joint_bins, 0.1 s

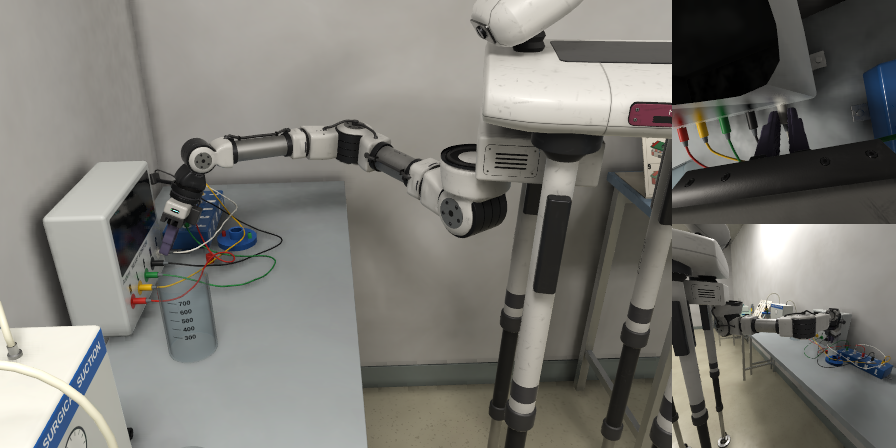R joints 44 96 -87 84 95 -67 29, 897 47 65, 35 28 -89, 24 -95 -21, 11. Torso joints 570. Base. Camera 254 1060 688, 21 -87 -45, -97 -23 -2

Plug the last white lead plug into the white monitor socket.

128 128 128 128 128 128 128 57 128 128 128 128
